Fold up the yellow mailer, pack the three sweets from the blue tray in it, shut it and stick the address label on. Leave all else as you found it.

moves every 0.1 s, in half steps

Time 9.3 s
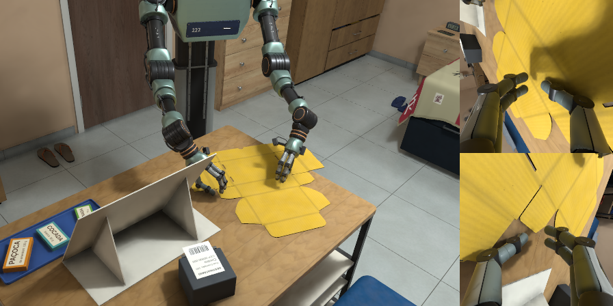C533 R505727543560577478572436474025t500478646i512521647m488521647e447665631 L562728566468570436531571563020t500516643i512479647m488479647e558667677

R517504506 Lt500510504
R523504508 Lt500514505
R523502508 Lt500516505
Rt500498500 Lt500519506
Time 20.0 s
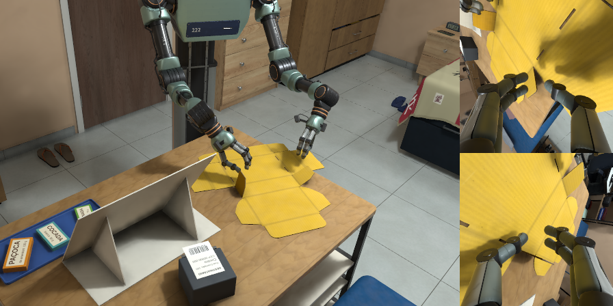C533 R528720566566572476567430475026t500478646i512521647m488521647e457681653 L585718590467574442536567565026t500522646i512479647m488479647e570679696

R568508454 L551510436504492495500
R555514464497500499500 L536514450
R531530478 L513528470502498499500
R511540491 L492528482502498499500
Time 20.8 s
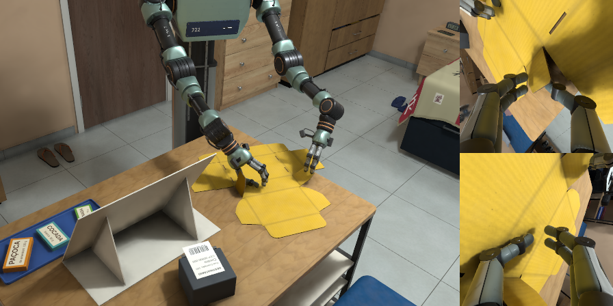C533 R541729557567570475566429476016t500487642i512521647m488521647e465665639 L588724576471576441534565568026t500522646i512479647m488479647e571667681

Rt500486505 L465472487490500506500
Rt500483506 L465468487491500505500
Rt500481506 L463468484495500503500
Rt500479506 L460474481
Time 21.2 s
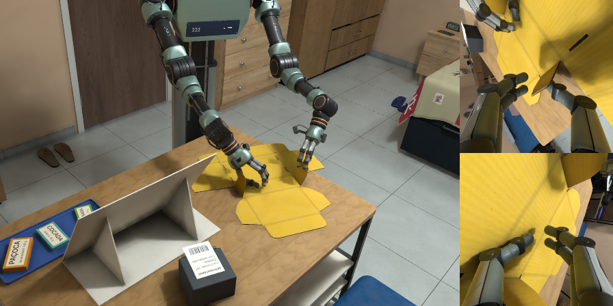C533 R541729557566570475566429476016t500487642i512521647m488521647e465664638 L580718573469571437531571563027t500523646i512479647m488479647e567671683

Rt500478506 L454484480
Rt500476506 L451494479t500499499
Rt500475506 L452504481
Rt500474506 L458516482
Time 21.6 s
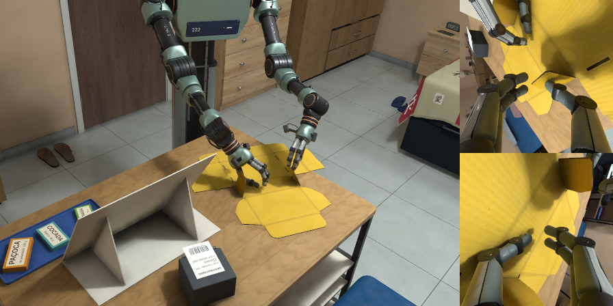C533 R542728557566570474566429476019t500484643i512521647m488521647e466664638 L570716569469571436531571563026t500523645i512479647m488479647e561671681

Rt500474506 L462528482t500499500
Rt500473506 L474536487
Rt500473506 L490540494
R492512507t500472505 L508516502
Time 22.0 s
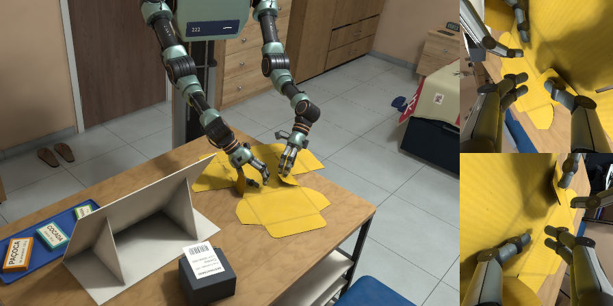C533 R542727557567570474566429476021t500482644i512521647m488521647e466664638 L564723567468570436531571563025t500521645i512479647m488479647e558669678

R492492507t500471505 L519470505
R482478513t500473503 L527448519500502500500
R462468526t500478502 L531458542500504500500t500501500
R445468538501500502500t500487500 L531472554500506500500
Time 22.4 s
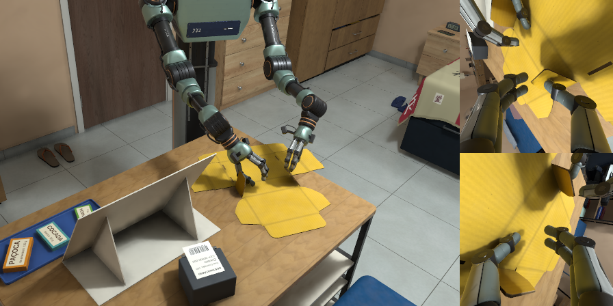C533 R539722559566571475566429475043t500461649i512521647m488521647e463672644 L570716571468571437532571563025t500521645i512479647m488479647e561673683

R429476549501500502500t500497500 L514484549500508500500
R415484557t500515499 L500492541500508500500
R402494562501500502500t500520498 L479500556500512500500
R386500567502500503500t500518497 L455506587500518500500
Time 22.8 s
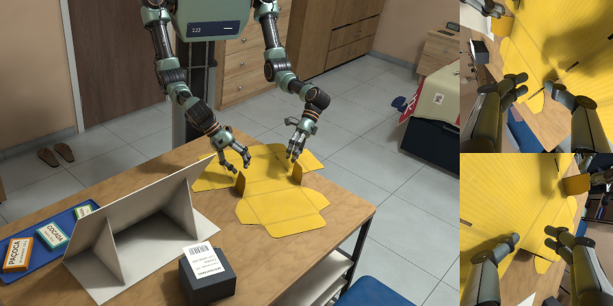C533 R525719568565572475567430475040t500463648i512521647m488521647e453685658 L571714580464571439535571561026t500522645i512479647m488479647e562679691

R380502568503500505500 L433514605500524500500
R377504567503498505500t500505499 L418520606500526500500
R379506562504498507500 L410524601500526500500
R381510558504500507500 L409526600500526500500
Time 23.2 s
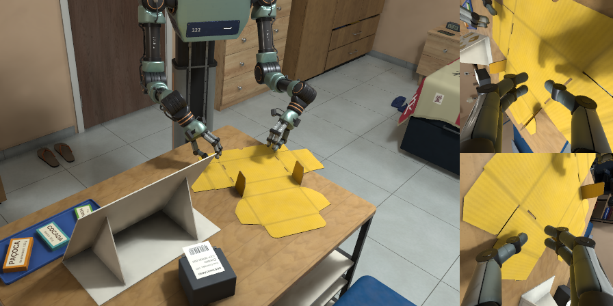C533 R497720584562575477570434474026t500478646i512521647m488521647e431692670 L554719605454571447547571553026t500522645i512479647m488479647e552690709

R409508547503500505500 L429520577501520502500
R458502524 L465508536
hold
hold
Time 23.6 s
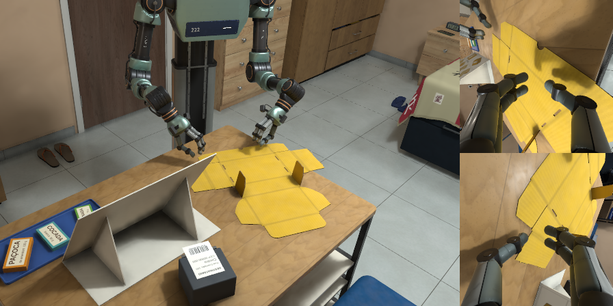C533 R484721590560576477572436473025t500478646i512521647m488521647e418692674 L544721615449571451551571549026t500522645i512479647m488479647e545693717

hold
hold
R499516507 L500516504500502500500
R504534507 L500538504
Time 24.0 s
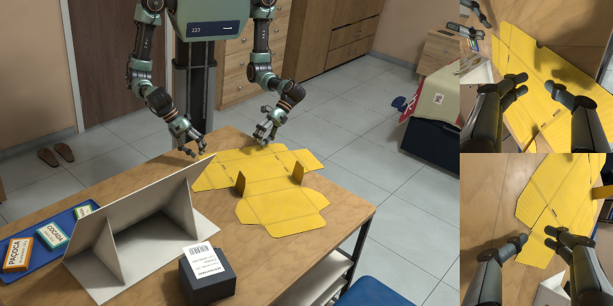C533 R485722590560577477572436473025t500478646i512521647m488521647e418693675 L545722615449571451551571549026t500522645i512479647m488479647e546693716

R506530506 L501544502
R506518503 L503538501
R510508506 L501526502
R517502506 Lt500510505
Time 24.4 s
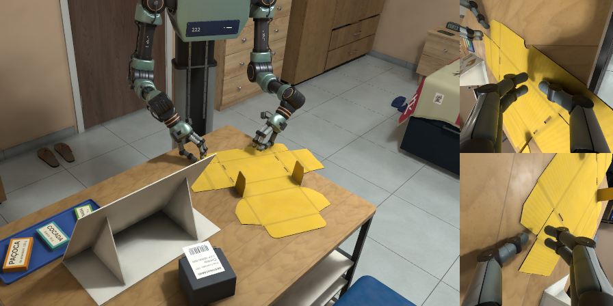C533 R486727591560576477572436473025t500479646i512521647m488521647e421693677 L545729615449571451551571548016t500512641i512479647m488479647e547693717

R520502507t500499500 L497512499500500500500t500514506
R520500507t500498500 Lt500517507
R513500507 Lt500520507
Lt500521507
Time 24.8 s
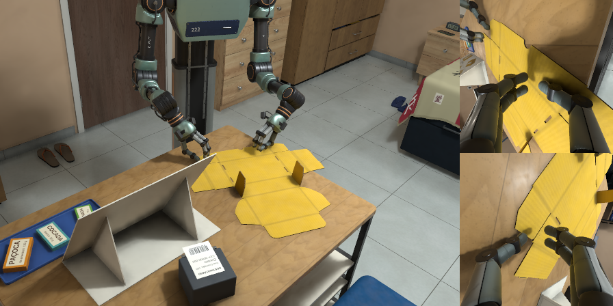C533 R489727592560577477572436474026t500477646i512521647m488521647e424694678 L545729615449571451552571548016t500512642i512479647m488479647e547693717

R509504504 L497516499t500523506
Lt500524506
R509502504t500501500 Lt500526506
R510494506 Lt500527506
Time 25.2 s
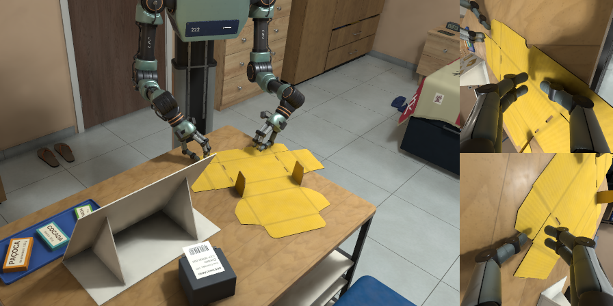C533 R489727592559577477572436474027t500476646i512521647m488521647e425694678 L545728615449571451552571548018t500515643i512479647m488479647e547693717

R510484506 Lt500529506
R512476505t500503500 Lt500530506
R515470506502500495500t500505499 Lt500531506
R521468509500500491500t500506499 Lt500532505
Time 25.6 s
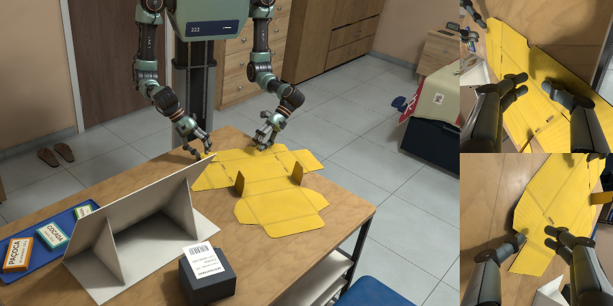C533 R490721593560576477572435474030t500473646i512521647m488521647e425694677 L545728615449571451552571548021t500517644i512479647m488479647e546693717

R526468510499500489500t500508499 Lt500532505
R536470514499500487500t500509498 Lt500532505
R547476517499498487500t500509498
R556484519500490491500t500507499 Lt500531504
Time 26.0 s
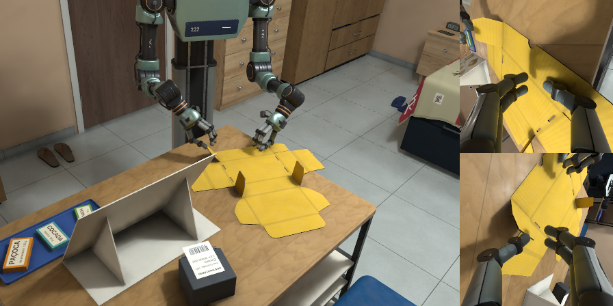C533 R496714596566571476568430477020t500484643i512521647m488521647e427694679 L545727614449570450552571548023t500519644i512479647m488479647e547693717

R559494519502480496500
R561504518502472499500t500497502
R559504519501466497500t500497501
R555516520501466497500t500497501
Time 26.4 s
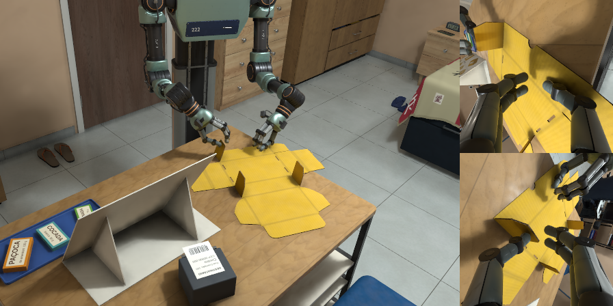C533 R507715600570571489570429489021t500482645i512521647m488521647e438694677 L545727614449570450551571548023t500519644i512479647m488479647e546693717

R549528518500472500500t500497501 Lt500532504
R535538513501484502500t500497501
R522544506500494500500t500496500 L500524504
R507548501500498500500 L500510504
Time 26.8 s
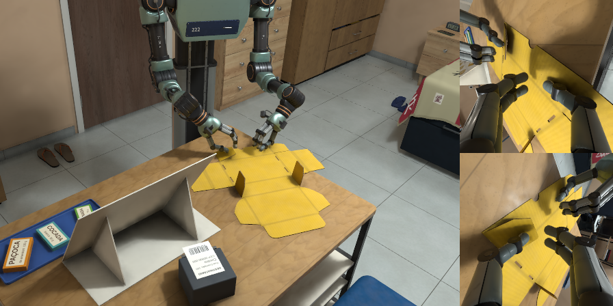C533 R515724603571571499571429499024t500479645i512521647m488521647e445693677 L545727614449570450551571548024t500520644i512479647m488479647e546693717

R496544498 L506494506503498501500t500532504
R494526497t500497501 L539484520504490500500
Rt500491503 L574484534505482497500t500524502
R501508502t500486505 L594492541507474496500t500516501
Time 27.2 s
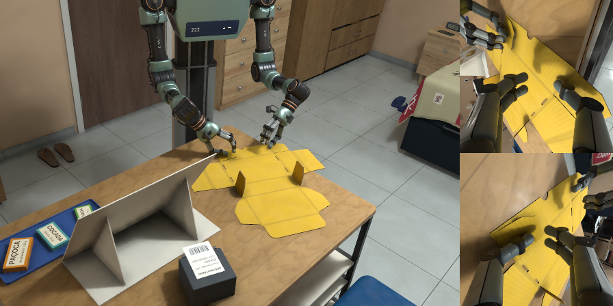C533 R514727603571570500570429499016t500488642i512521647m488521647e444693676 L552723617453572449549570553041t500538648i512479647m488479647e551694720

Rt500484506 L601502540509466495500t500508501
Rt500482506 L601504540508464493500t500502501
Rt500481506 L591504536506468494500t500498500
Rt500479506 L556502521503480498500t500494500
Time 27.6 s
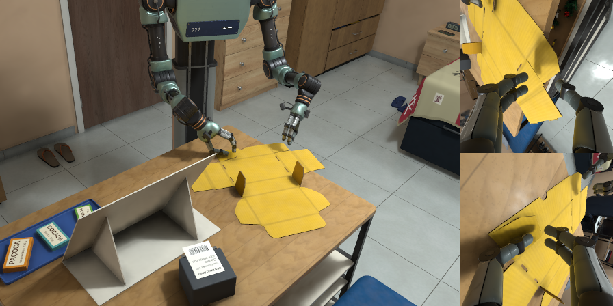C533 R514727603571571499571429500018t500486643i512521647m488521647e444693676 L575723626470576443535565568044t500540649i512479647m488479647e565692732

Rt500478506 L520500507t500486498
Rt500477506 L503500501t500485498
Rt500475506 Lt500488498
Rt500474506 Lt500493498
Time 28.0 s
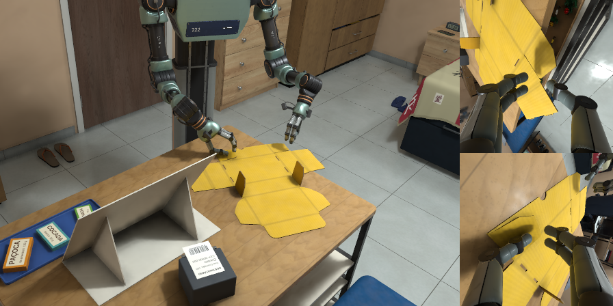C533 R514726603571570499570429500019t500484643i512521647m488521647e444693676 L576723626471576443534565568028t500524647i512479647m488479647e567692733

Rt500473506
Rt500472505 L501500497
Rt500471505 L502502495
hold
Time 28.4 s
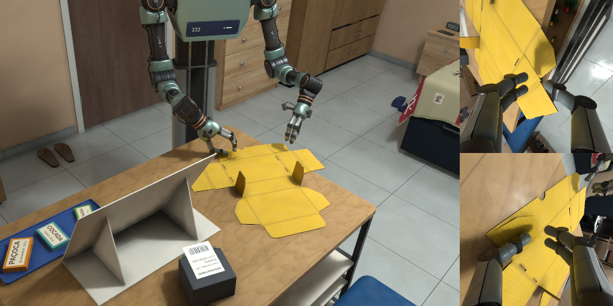C533 R515726603571570499570429500021t500482644i512521647m488521647e444693676 L576724626471576442534565568026t500522645i512479647m488479647e567692733

hold
Rt500471504 L499504498
L494526497
Rt500470504 L487546493
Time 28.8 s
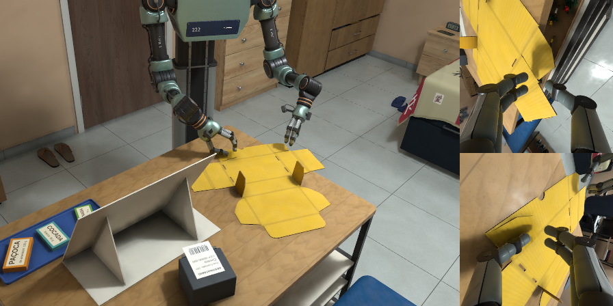C533 R515726603571570499570429500022t500481644i512521647m488521647e444693676 L576728625471576443534565568026t500522645i512479647m488479647e566692732

L475538489
L463514484
L464492486
L471472489498500501500
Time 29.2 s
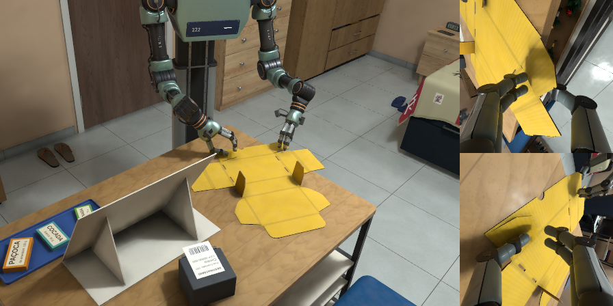C533 R515726603571570499570429500023t500481644i512521647m488521647e444693676 L570730623471576442534565568026t500522645i512479647m488479647e558694730

L476458490495500503500
L477454492491500505500
L474456490491506505500
L464458486493512504500
